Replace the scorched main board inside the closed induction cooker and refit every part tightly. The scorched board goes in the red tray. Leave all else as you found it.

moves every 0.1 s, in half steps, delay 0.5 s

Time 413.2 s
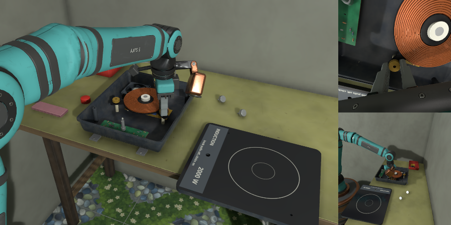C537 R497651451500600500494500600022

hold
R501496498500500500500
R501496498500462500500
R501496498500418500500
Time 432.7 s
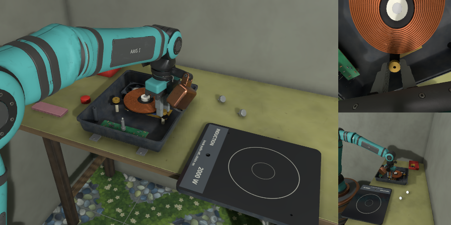C537 R497652451500600500565500576022

R501498498501544498500
R501498498501544498500
R501498498502540501500
R501498498502530501500
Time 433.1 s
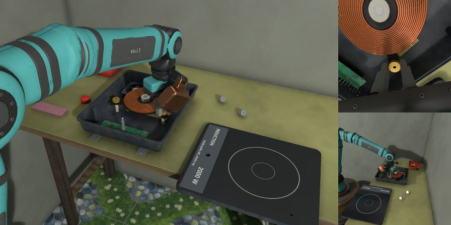C537 R497652451500600500581500559022

R501498498500520500500
R499498497500516500500
R499498497500516500500
R499498497500516500500
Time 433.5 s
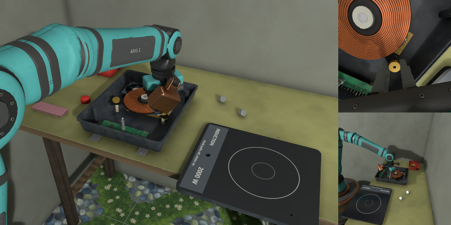C537 R497652451501600499595500532022

R501498498500516500500
R501498498500516500500
R499498497500496500500
hold
